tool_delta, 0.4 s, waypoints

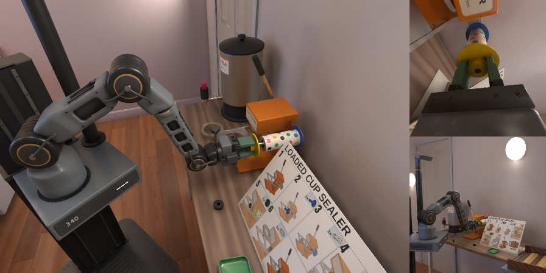R 114 594 662, 98 0 22, 0 -100 -1, 34. Base. Camera 1585, -4 63 77, 100 6 0

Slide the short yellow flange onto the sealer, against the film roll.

R500499519500500500495 B500500500
